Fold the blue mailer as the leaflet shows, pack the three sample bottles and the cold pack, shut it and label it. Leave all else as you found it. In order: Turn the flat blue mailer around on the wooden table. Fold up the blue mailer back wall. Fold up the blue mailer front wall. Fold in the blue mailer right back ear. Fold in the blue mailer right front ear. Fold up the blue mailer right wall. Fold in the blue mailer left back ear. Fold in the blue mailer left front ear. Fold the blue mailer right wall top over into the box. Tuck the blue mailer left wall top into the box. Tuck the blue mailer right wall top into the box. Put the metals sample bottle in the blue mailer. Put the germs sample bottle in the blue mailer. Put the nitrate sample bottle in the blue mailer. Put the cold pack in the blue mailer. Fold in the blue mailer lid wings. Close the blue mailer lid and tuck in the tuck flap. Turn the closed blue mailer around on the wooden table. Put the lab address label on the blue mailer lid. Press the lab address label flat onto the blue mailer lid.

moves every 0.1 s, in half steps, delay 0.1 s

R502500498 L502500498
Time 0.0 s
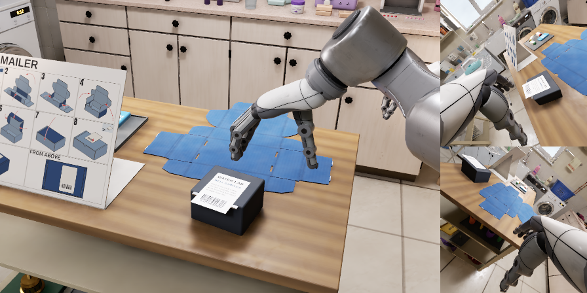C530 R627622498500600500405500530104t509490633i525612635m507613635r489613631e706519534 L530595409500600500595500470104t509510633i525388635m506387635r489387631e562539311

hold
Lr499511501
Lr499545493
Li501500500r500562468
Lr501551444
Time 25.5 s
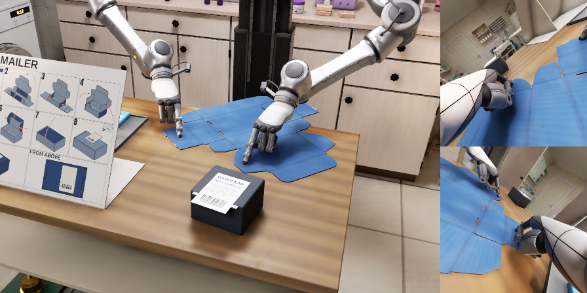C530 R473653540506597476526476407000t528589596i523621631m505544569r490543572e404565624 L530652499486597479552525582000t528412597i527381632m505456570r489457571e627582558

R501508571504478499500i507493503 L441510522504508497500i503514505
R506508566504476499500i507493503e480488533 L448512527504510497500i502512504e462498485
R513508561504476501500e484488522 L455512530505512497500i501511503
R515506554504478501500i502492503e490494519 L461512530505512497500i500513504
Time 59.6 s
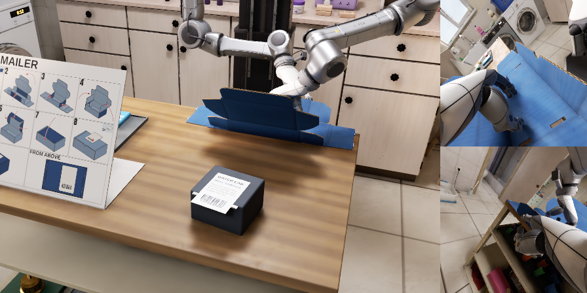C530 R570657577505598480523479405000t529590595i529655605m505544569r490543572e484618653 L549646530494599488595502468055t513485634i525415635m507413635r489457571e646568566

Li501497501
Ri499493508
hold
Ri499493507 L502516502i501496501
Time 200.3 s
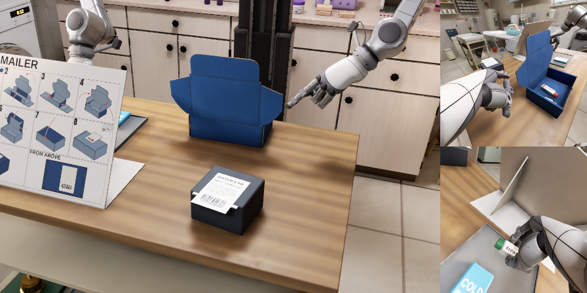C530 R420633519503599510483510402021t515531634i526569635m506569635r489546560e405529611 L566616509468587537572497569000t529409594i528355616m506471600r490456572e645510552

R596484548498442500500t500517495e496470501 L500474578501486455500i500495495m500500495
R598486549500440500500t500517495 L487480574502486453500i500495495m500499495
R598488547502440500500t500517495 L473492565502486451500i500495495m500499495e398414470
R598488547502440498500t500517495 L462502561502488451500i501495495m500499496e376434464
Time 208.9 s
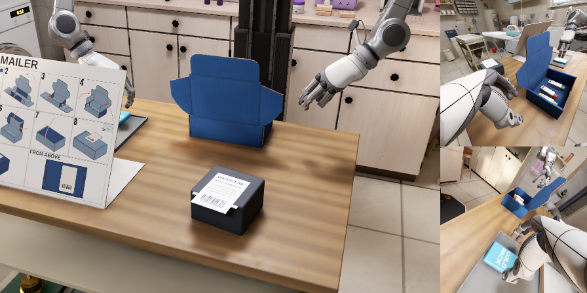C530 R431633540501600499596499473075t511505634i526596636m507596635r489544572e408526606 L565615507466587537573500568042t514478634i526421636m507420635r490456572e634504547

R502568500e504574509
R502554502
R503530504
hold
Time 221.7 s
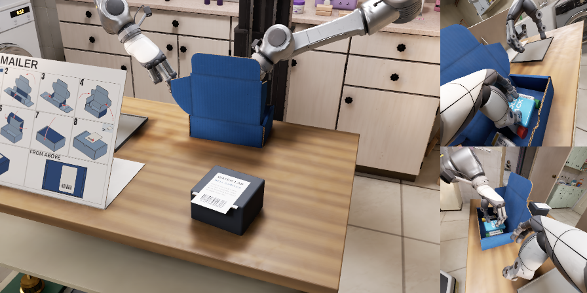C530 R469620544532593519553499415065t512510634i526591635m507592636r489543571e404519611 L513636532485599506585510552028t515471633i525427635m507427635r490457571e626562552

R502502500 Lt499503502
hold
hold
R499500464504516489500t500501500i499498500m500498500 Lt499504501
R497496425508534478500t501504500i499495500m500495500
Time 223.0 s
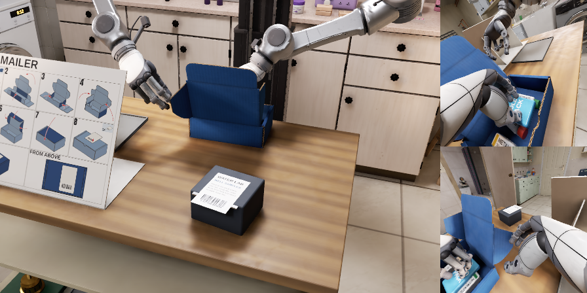C530 R476617512565576504506500400038t514523634i525576635m507580635r489543570e411536605 L513635532485599506585510552028t515471634i525427635m507427635r490457571e626562552

R527496541t499496501i501506501 Lt499507501
R534498538i501507501r500500502
R545500528500500500500i501505501
R553500518
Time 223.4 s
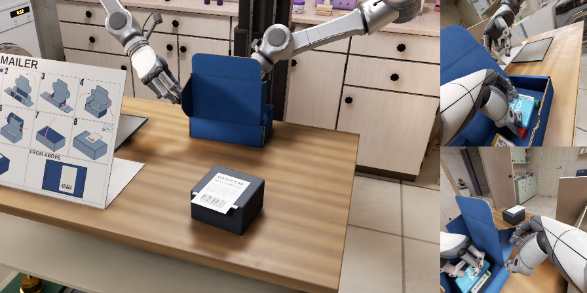C530 R482616520565576502505499400041t514522634i525579635m507580635r489543572e407541611 L513635532485599506585510552029t515472634i525427635m507427635r490457571e626562552

R554502505 Lt499507501
R554502493
R548502478
R541502471i501499500
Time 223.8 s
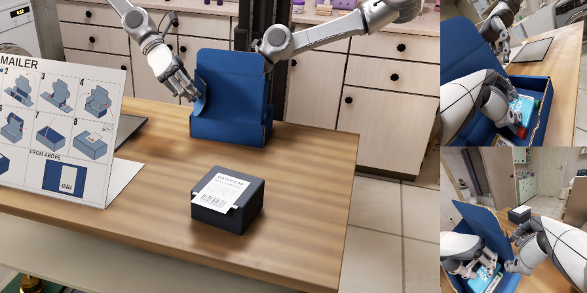C530 R492616519565576502505499400043t514522634i525583636m507580635r489543572e411545607 L513635532485599506585510552029t515472634i525427635m507427635r490457571e626562552

R527504482i501498500
Ri500497500
hold
hold
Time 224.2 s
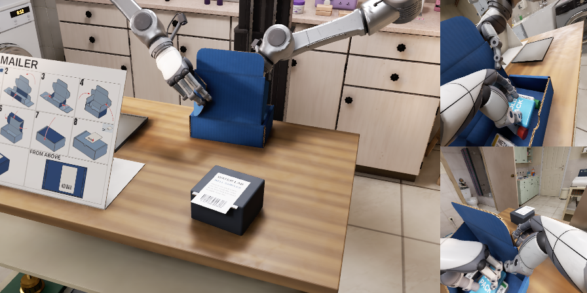C530 R496616516565576503505499400042t514522634i526581636m506580635r489543572e413545604 L513635532485599506585510552029t515472634i525427635m507427635r490457571e626562552

R502502502501504496500t500502500i499497500
R501504504500508492500t501505500i500494500
R498506509500508490500t501505500i500493500
R498506509500508490500t501505500i500499499
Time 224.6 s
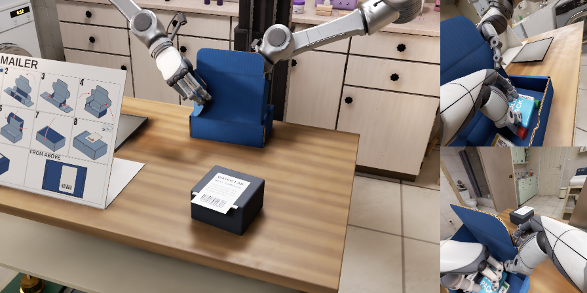C530 R496616516568574500501499400038t514525634i526578636m506580635r489543572e412550608 L513635532485599506585510552029t515472634i525427635m507427635r490457571e626562552

R496506509500508490500t501505500
R496506509500508490500t501505500
R496506509500510490500t501504500 Lt499508501
R496508509500510490500t500505498i498495499m500496499
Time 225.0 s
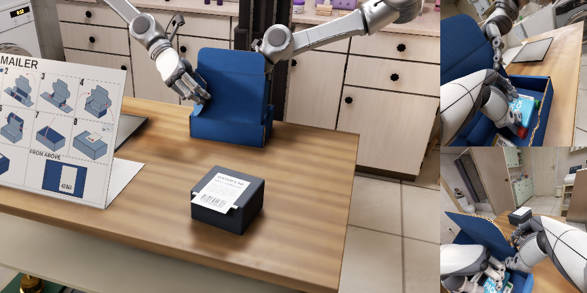C530 R496616518573568496495499400035t515530635i527581636m507582635r489543572e411558614 L513635532485599506585510552029t515472634i525427635m507427635r490457571e626562552

R494508509500510490500t501518494i498487498m500489497r500500497
R494508509502510489500t503530488i497480495m500482494 Lt499508502
R494508511502510489500t503532487i497477494m499481494r500500497
R494506509500510490500t503530488r500500497
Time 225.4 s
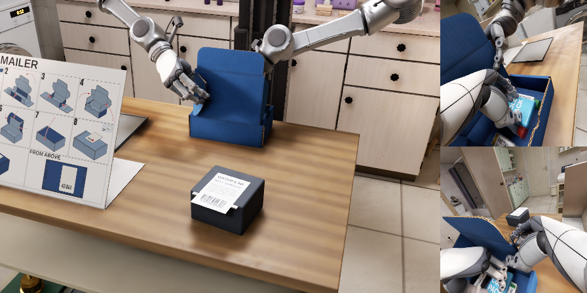C530 R496617519577563491488500401030t516534633i528580636m507580634r489543569e411566620 L513636532485599506585510552029t515471634i525427635m507427635r490457571e626563552

R494506509500510490500t503529488r500500497 Lt498509502
R494508509502510491500t502529488i495478494r500500497
Rt502529488m500482495r500501497
R497506505502504498500t502529488r500501497
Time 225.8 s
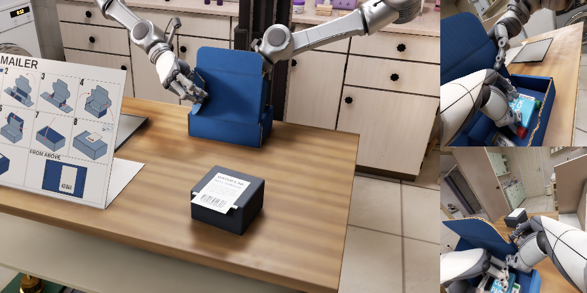C530 R495617520580558486483500402030t516535633i528581636m506580634r489543565e412571624 L513635532485599507585510552029t515471634i525427635m507427635r490457571e626563552

Rt502529488i495477494r500501497 Lt498510501
R497506505502502498500t502529488
Rt502529488r500501498
Rt502529488 Lt498510501
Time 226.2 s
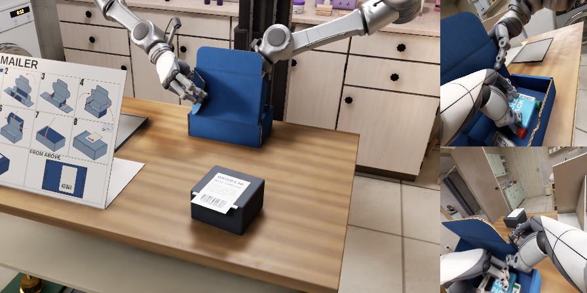C530 R495617520581557486482500402030t516535633i528581636m506580634r489545561e412572624 L513635532485599507585510552029t515472634i525427635m507427635r490457571e626563552

R496504503504504499500t501522492i496482496m500487497
R498500498509508496500t500508498i499494499m500495499r500500501
R499496494515512495500t500499500i500501500m499500500r500499501 Lt498511501
R497496495511510496500m500501500
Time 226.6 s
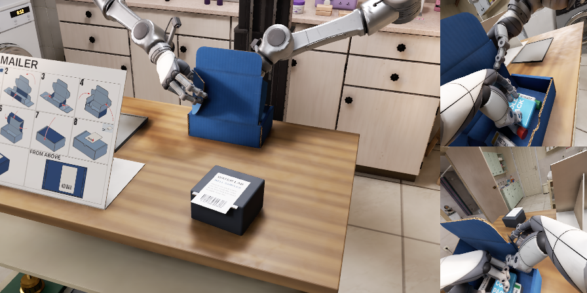C530 R495616519581557485478506403032t516533633i529582636m506581635r489545561e412571623 L513635532485599507585510552029t515472634i525427635m507427635r490457571e626563552

R491498498
R490500500t500500499i499500500m501501500 Lt498510502
R490502500t500499500i500502500m500502500
R488502500500496500500t499492500i499504499m500506500r500500503
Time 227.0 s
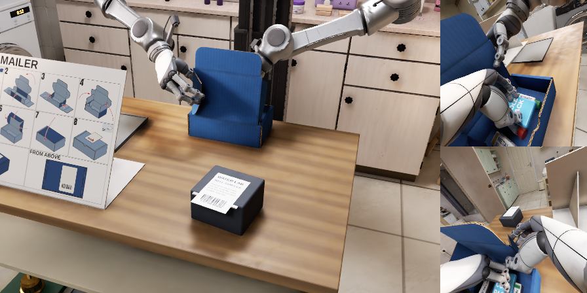C530 R493616519581556485476508403039t515530633i529586636m506584635r489544562e411570624 L513635532485599506585510552029t515472634i525427635m507427635r490457571e626563552

R485502499500490500500t497484500i498506499m500510500r500499506
R485504497500488500500t497480500i497508499m501514500r500499506
R483504497500488500500t498485500i497510499m501516499r500500505
R483504497500488500500t498490500i498510499m501516499r500500504
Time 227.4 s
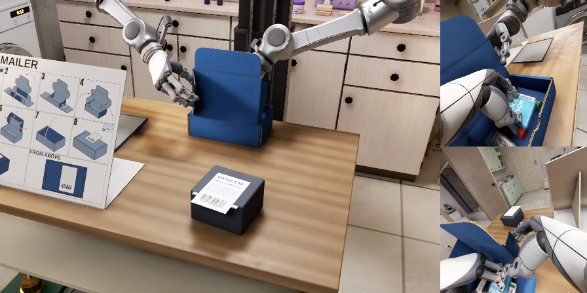C530 R490616519582556491484508402072t512510634i526596635m507600635r489543568e409562620 L513635532485599506585510552029t515472634i525427635m507427635r490457571e626563552

R483502497500486502500i500504500m500506500
R483502495500480502500i501498501m500497501
R482502491500474500500i501496501m500493501
R480502490500470500500i500497500m500494500e525420435
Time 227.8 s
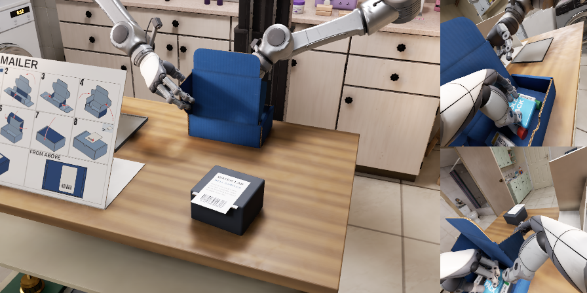C530 R486617518583556503499508400080t511505634i526598635m507603635r489543571e409547610 L513635532485599506585510552029t515472634i525427635m507427635r490457571e626563552

R479502488500470502500m500496500e536440437
R483504487500472502500m500497500e543458442
R490502484500472502500m500497500e551476442
R494502481500472502500m500497500
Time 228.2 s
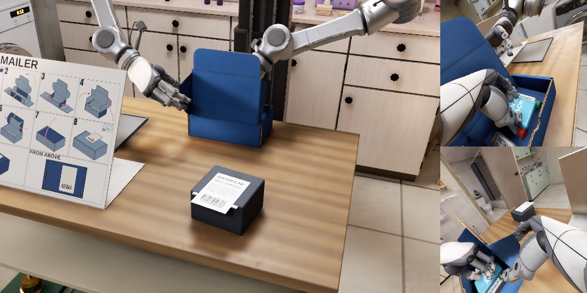C530 R482617516580556521520507402077t511505634i526597635m507599635r489543571e418538598 L513635532485599506585510552029t515472634i525427635m507427635r490457571e626563552

R494502483500474502500
R496504491502484500500 Lt498511501
hold
R500502502
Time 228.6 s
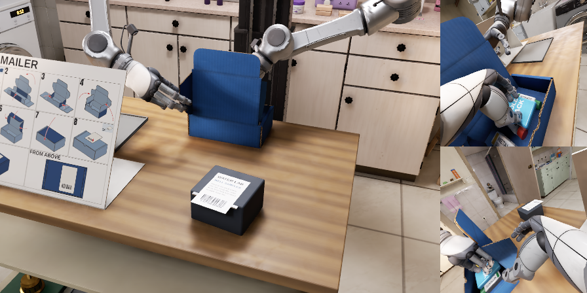C530 R481617514577556531532508406076t511505634i526597635m507597635r489543571e425539592 L513635532485599506585510552029t515472634i525427635m507427635r490457571e626563552

hold
R503500504 Lt498510501
R511498524498498502500
R512496547
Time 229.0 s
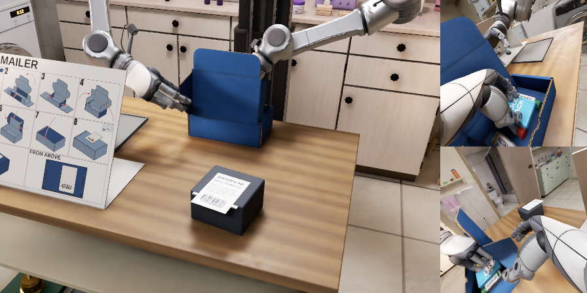C530 R482617516576557531533508406076t511505634i526597635m507597635r489543571e423537593 L513635532485599507585510552030t515472634i525427635m507427635r490457571e626563552

R491498545500506500500
R468500531502514498500
R465504528502516498500
R474504530500518500500
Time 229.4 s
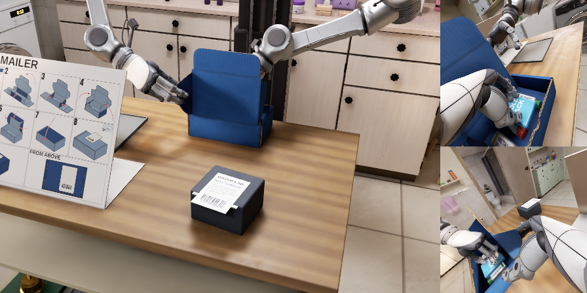C530 R477616524579556525525508403076t511505634i526597635m507597635r489543571e413535602 L513635532485599506585510552030t515472634i525427635m507427635r490457571e626563552

R483504536500524500500
R492504538500528500500
R500506541500528500500
R505506542500528498500m499499500 Lt498509501
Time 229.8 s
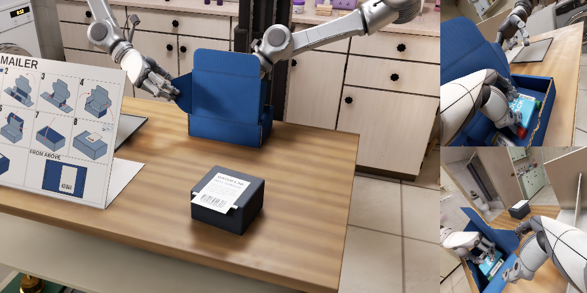C530 R475617531582557509505508400076t511505634i526597635m507598635r489543571e402540618 L513635532485599506585510552030t515472634i525427635m507427635r490457571e626563552

R510504541500524498500
R514504538500520500500 Lt498509502
R517504533500518500500m500498500
R521506530500516500500i500498501m500499500
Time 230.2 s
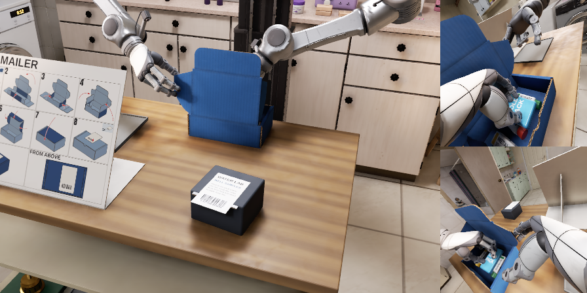C530 R478617539582557496489508401076t511505634i526598635m506597635r489543571e397556637 L513635532485599506585510552029t515472634i525427635m507427635r490457571e626563552

R526506527500514498500
R532506524500514498500i500497501
R537506521500514498500
R538504517500514498500i500497500
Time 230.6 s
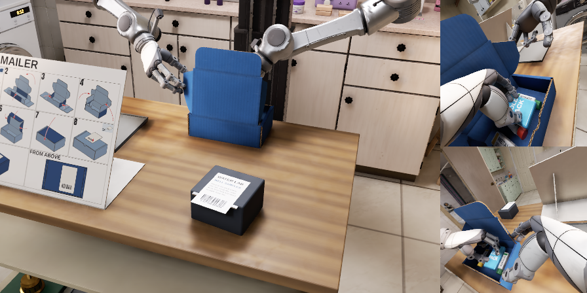C530 R483618544581557486478508403076t511505634i526598636m506596635r489543571e402572648 L513635532485599506585510552029t515472634i525427635m507427635r490457571e626562552

R539504510500512498500i500496500
R538502504500508500500
R527502501500504500500
hold
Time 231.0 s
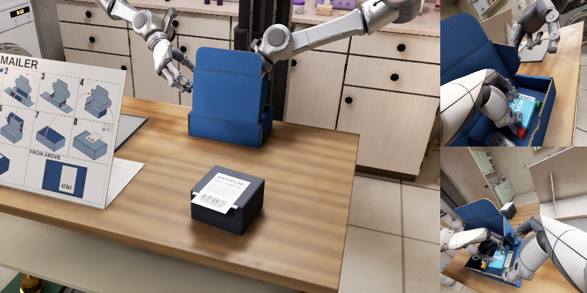C530 R489618545580557480471508405075t511505634i525597636m506596635r489543571e407582652 L513635532485599506585510552029t515472634i525427635m507427635r490457571e626562552

Ri500497500
hold
hold
hold
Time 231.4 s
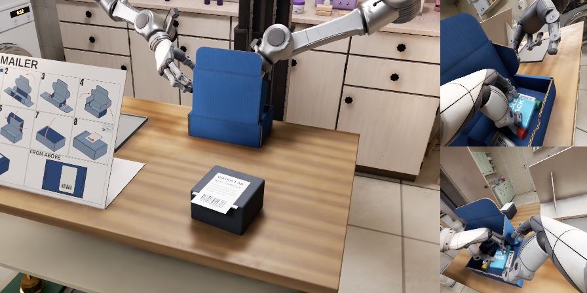C530 R490618545580556480471508405075t511505634i525596635m506596635r489543571e408582652 L513635532485599506585510552029t515472634i525427635m507427635r490457571e626562552

Ri501498500
hold
R498504502t500503500i501497500m500498500
R477506507t501506500i500495500m500494500
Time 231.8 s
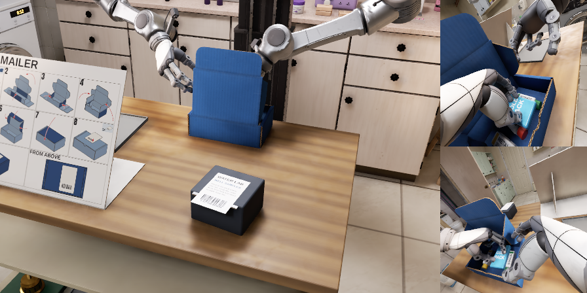C530 R490618545580556481471508405074t511506634i526595635m506596635r489543571e408582652 L513635532485599506585510552029t515472634i525427635m507427635r490457571e626562552

R455506509t501509500i500492500m500491500
R446504507t502510500i500490500m500490500
R443502500t502510500i500489500m500490500
R443500493t500503500i500499500m501500500
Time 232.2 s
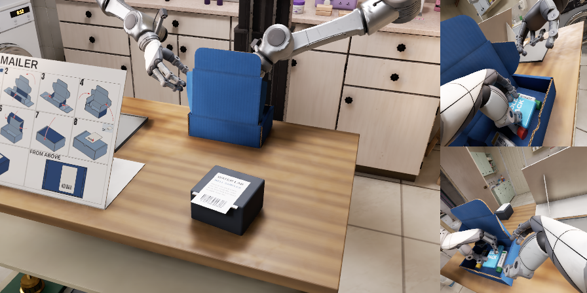C530 R478619547580556481471508405050t513517634i526584635m506584635r489543571e402575656 L513635532485599506585510552029t515472634i525427635m507427635r490457571e626562552

R445498491t500508499i500497499m500496499r500500498
R445498489t500509499i500496499m500495499r500500497 Lt498509501
R448500484500498502500t500500501i500496500m500496500r500500501
R462498473498488511500t500500501i500499500r500500502
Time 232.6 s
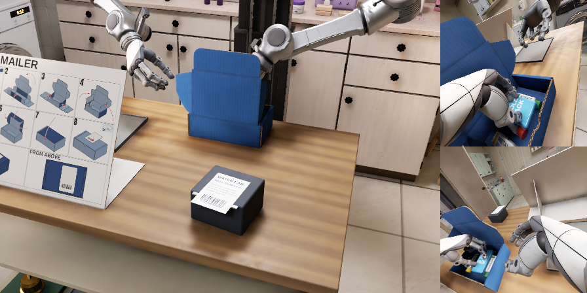C530 R466618544580557481472508404039t514524633i526580635m507579635r489543569e397565654 L513635532485599506585510552029t515472634i525427635m507427635r490457571e626563552

R474496464496478519500t501512498i499494500m500494499r500501500
R478496462497474523500t500499500i500500501m500500501r500500501
R478496462497474523500m500502501
R480494463497476523500t499493501
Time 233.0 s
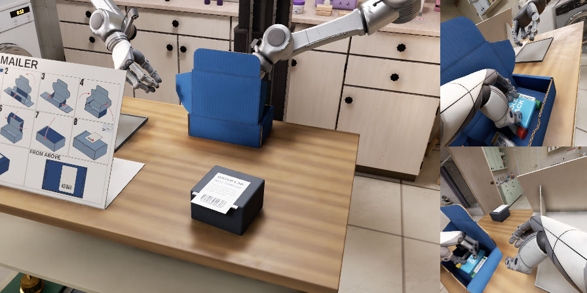C530 R460618536573568493489502401039t514524634i525579636m507579635r489543571e394546637 L513635532485599506585510552029t515472634i525427635m507427635r490457571e626562552

R488494460496478521500m500501500
R506496450497484517500
R529498441500490510500
R544498436
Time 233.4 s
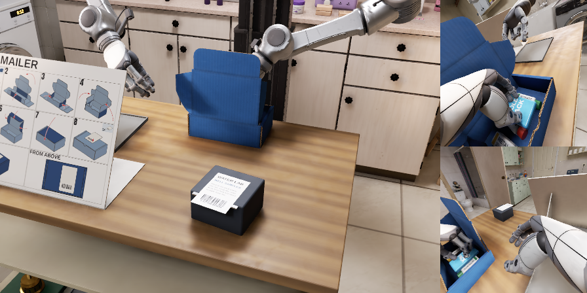C530 R461617526566576501502499400041t514522634i526580636m507580636r489543572e400533619 L513635532485599506585510552030t515472634i525427635m507427635r490457571e626562552

R547500441
R532502465 Lt499508501
hold
hold
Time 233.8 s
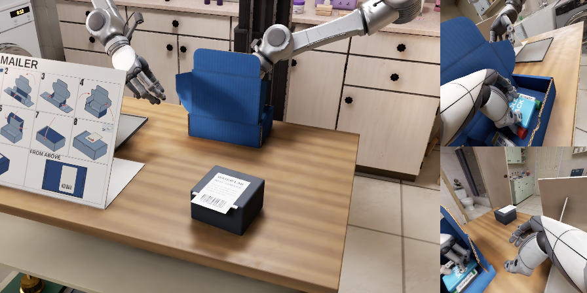C530 R467616517565576501502500400041t514522634i526580636m507580636r489543572e405533611 L513635532485599506585510552029t515472634i525427635m507427635r490457571e626563552

hold
hold
R508502498
R537502490
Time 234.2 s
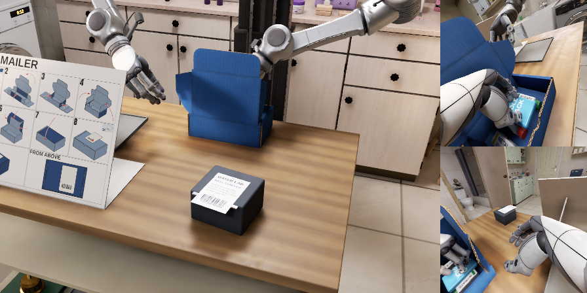C530 R468617517565576501502500400041t514522634i526580636m507580636r489543572e405534611 L513636532485599506585510552029t515472634i525427635m507427635r490457571e626563552

R565504487
R555506507
R533504532
R527504541
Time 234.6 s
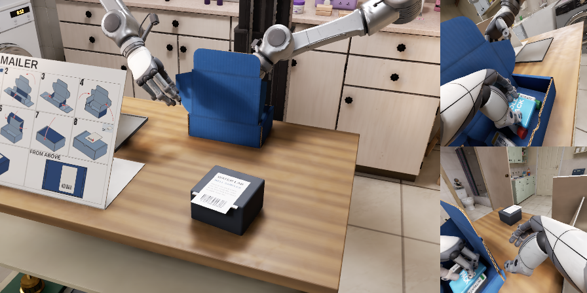C530 R478617519565576501502500400041t514522634i526580636m507580636r489543572e406541612 L513636532485599507585510552029t515472634i525427635m507427635r490457571e626563552

R532504536t500499500
R542504526e500530512
R548504515e508528500
R551504502e518528488
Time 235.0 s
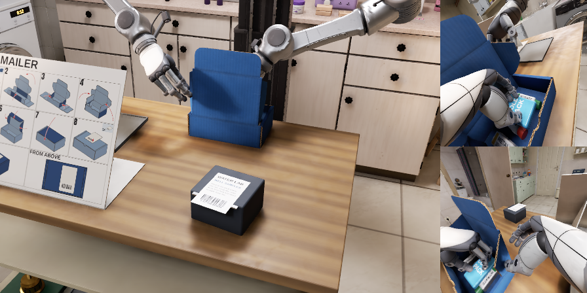C530 R487618525565576501502500400041t514523634i526580636m507580636r489543572e405548616 L513636532485599506585510552029t515472634i525427635m507427635r490457571e626563552

R549502490e524524479 Lt499507502
R544500477t500499501e527514472
R537500470e528506468
R520500479t500501500e518500478
